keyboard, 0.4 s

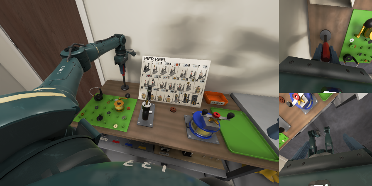R 296 165 52, 0 100 0, 80 0 -60, 110. L -121 336 645, -1 100 1, -35 0 -94, 23. Base. Head 37 40. Camera 482, 0 64 77, 100 0 0

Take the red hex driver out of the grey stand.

L> r67 x23
